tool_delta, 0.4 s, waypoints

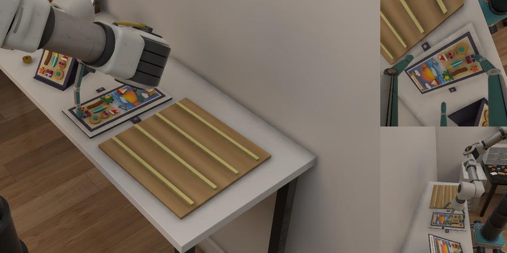R -221 881 1173, 18 97 14, -93 12 36, 175, tips 0 -96 200, 84 49 200, -83 48 200. Base. Camera 925, 0 65 76, 100 0 0

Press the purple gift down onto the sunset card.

R499500497i499499500m500500500 B500500500
